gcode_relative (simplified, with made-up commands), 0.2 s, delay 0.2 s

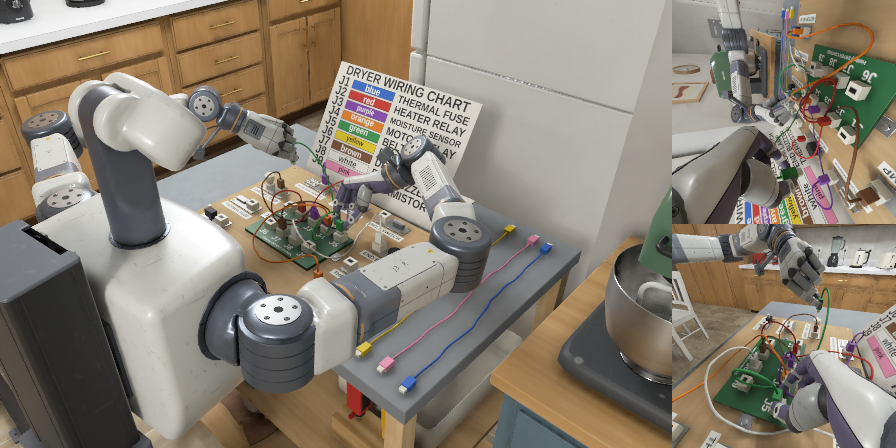R 537 23 64, -57 10 -81, 14 99 2, 4, tips 16 34 124, 16 60 125, 7 45 62, -10 43 56, -22 41 51. L 587 208 149, 75 -11 -65, 14 99 0, 4, tips 16 -33 125, 16 -60 125, 6 -44 65, -10 -42 58, -21 -41 53. Base. Camera -304 -610 789, 65 50 -57, 60 -80 -2

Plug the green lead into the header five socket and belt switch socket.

T1 G91 G1 X-0.5 Y0.6 Z1.0 A-0.4 B-5.9 C0.1 S0.5
T2 G91 G1 X0.0 Y0.0 Z0.0 A0.0 B0.0 C0.0 S0.0
